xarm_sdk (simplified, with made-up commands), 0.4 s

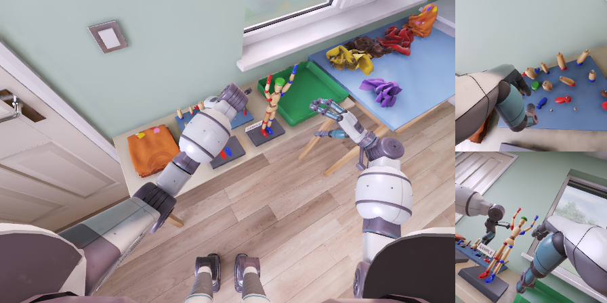R 593 -353 903, 56 66 -50, 33 38 87, 119, tips 21 -14 152, 30 130 154, 6 130 154. L 692 58 789, 0 -1 -100, -63 -78 1, 11, tips 24 -36 133, 26 -81 135, 9 -54 93. Base. Camera 124 0 1505, 47 0 -88, 1 -100 0
right.set_servo_cartesian([592.9, -353.4, 902.9, 120.1, -0.4, 139.7])
right.set_gripper_position(850)
right.move_thumb(21.3, -13.6, 151.9)
right.move_index(29.9, 129.7, 153.6)
right.move_middle(5.8, 130.3, 154.5)
left.set_servo_cartesian([691.9, 58.0, 788.7, 179.5, -0.3, -38.8])
left.set_gripper_position(80)
left.move_thumb(23.7, -36.0, 132.7)
left.move_index(25.9, -81.0, 135.4)
left.move_middle(8.5, -54.4, 93.2)
base.move(0.0, 0.0, 0.0)

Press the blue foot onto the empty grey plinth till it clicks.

right.set_servo_cartesian([593.0, -353.4, 902.9, 120.1, -0.4, 139.7])
right.move_thumb(21.2, -13.5, 151.9)
right.move_index(30.0, 129.5, 153.6)
right.move_middle(5.7, 130.2, 154.5)
left.set_servo_cartesian([691.5, 57.9, 785.6, 180.0, 0.0, -30.8])
left.set_gripper_position(81)
left.move_thumb(23.6, -36.0, 132.7)
left.move_index(25.9, -81.1, 135.5)
left.move_middle(8.5, -54.4, 92.7)
base.move(0.0, -0.1, 0.0)
